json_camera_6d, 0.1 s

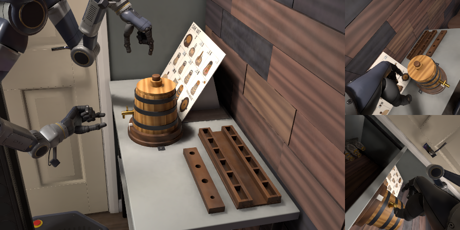R -243 17 1248, 97 -14 18, -22 -50 84, 32, tips 15 14 124, 15 79 126, 6 43 75, -10 40 66, -21 39 60. L -113 -222 1249, -2 87 49, -98 -13 18, 40, tips 15 -9 124, 15 -85 126, 6 -43 74, -10 -40 66, -21 -39 59. Base. Camera 703, 3 -87 -50
{"right": {"position": [-0.243, 0.017, 1.248], "rotation": [0.025, 0.856, 0.516, -0.223, -0.499, 0.838], "gripper": 0.032, "thumb": [0.015, 0.014, 0.124], "index": [0.015, 0.079, 0.126], "middle": [0.006, 0.043, 0.075], "ring": [-0.010, 0.040, 0.066], "little": [-0.021, 0.039, 0.060]}, "left": {"position": [-0.113, -0.222, 1.249], "rotation": [-0.215, 0.477, -0.852, -0.976, -0.127, 0.176], "gripper": 0.040, "thumb": [0.015, -0.009, 0.124], "index": [0.015, -0.085, 0.126], "middle": [0.006, -0.043, 0.074], "ring": [-0.010, -0.040, 0.066], "little": [-0.021, -0.039, 0.059]}, "base": [0.000, 0.000, 0.000]}

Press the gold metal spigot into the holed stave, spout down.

{"done": true}
